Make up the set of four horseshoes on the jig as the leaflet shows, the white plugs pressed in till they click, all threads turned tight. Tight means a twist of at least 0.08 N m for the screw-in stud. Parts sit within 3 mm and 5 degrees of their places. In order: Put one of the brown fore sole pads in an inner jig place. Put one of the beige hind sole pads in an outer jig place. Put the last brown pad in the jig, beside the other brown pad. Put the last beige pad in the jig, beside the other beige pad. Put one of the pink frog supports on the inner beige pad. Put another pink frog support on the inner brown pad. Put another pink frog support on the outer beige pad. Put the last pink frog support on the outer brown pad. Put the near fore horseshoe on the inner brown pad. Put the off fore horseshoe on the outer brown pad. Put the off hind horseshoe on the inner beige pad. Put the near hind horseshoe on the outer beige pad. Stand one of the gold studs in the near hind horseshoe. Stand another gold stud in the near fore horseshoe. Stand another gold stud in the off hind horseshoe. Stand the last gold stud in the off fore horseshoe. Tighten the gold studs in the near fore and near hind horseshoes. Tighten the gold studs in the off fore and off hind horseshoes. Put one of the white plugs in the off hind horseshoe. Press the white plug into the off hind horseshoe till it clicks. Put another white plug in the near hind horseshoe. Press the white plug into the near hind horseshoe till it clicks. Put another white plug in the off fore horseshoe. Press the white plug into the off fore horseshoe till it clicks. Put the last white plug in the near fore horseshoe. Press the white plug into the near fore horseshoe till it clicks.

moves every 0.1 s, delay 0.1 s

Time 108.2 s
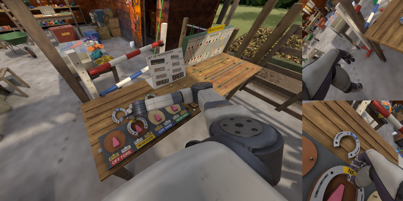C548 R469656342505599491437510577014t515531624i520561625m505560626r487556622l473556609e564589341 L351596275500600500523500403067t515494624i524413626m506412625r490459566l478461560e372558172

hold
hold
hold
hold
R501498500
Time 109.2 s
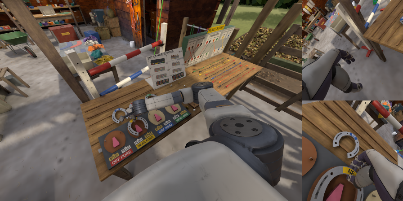C548 R469654342505599491437510577014t514531624i520560625m505560626r487556622l473556609e564589341 L351596275500600500523500403067t515494624i524413626m506412625r490459566l478461560e372558171

hold
hold
R500499499500502499500
R500498499500503499500
R499497499500505499500t503545475i499475488m500485492r501492496
R499497500501505498500
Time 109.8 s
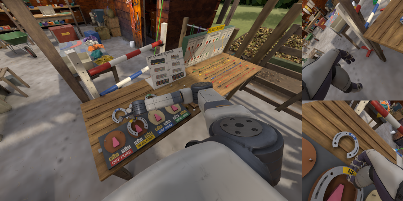C548 R469654342505599491440510580014t514531624i521560625m505560626r487556622l473556609e563589341 L351596275500600500523500403067t515494624i524413626m506412625r490459566l478461560e372558171

R499498499501505498500
R499498500i497476489
hold
hold
Ri496478490
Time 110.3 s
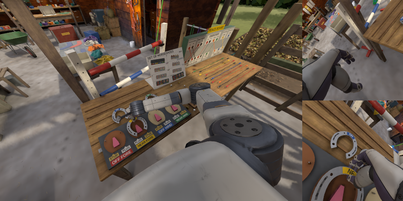C548 R469654342506600492444510582013t514531624i524559625m504559625r487556622l473556609e562590341 L351596275500600500523500403067t515494624i524413626m506412625r490459566l478461560e372558171

hold
hold
R500499500499501499500t503545475i500474488m501486493r501494497
R501499500498503499500
R501500500497503499500
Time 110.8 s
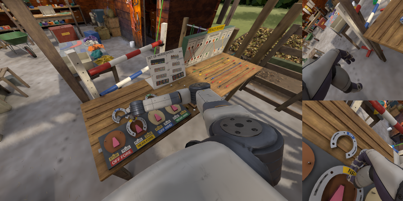C548 R469654342506599492445511583014t515531624i520560625m504559625r487555621l473556609e562590341 L351596275500600500523500403067t515494624i524413626m506412625r490459566l478461560e372558171

R501502500498502499500
R500505500
R500506500
R500506500
R500506500
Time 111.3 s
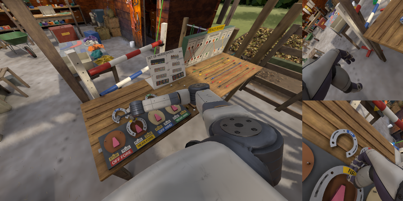C548 R469656342507599490447512584014t514531624i520560625m504559625r487555621l473556609e561591341 L351596275500600500523500403067t515494624i524413626m506412625r490459566l478461560e372558171

R500499500
hold
hold
hold
hold
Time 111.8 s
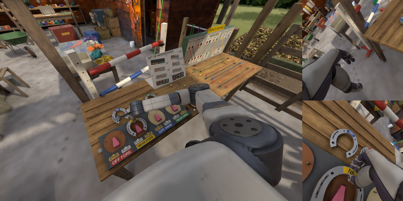C548 R469656342507599489447513584014t514531624i520561625m504560625r487556621l473556609e561591341 L351596275500600500523500403067t515494624i524413626m506412625r490459566l478461560e372558171

hold
R500496499
R500494499
hold
hold
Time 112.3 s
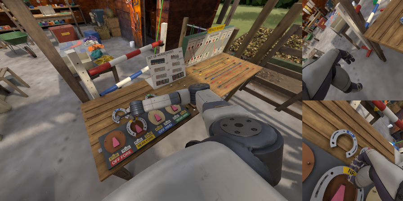C548 R469654342507599490447512584014t514531624i520561625m504560625r487556621l473556609e561591341 L351596275500600500523500403067t515494624i524413626m506412625r490459566l478461560e372558171

hold
R500498500500498501500
R500497500500497502500t505545475m501485493r501494498
R500497500500496502500
R500497500500497502500
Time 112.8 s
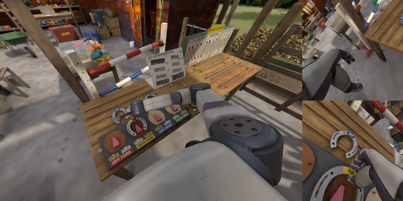C548 R469654342505599490445511582014t514531624i520561625m504560625r487556621l473556609e562590341 L351596275500600500523500403067t515494624i524413626m506412625r490459566l478461560e372558171

hold
hold
hold
R500499499500499500500
R500499499500498500500
R500501499
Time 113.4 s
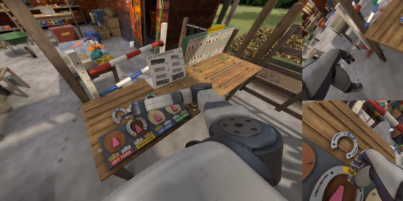C548 R469654342504600491442510581014t514531624i520561625m504560625r487555621l473556609e563590341 L351596275500600500523500403067t515494624i524413626m506412625r490459566l478461560e372558171

R500503499
R500505499
R500505500
R500505500
R500505500
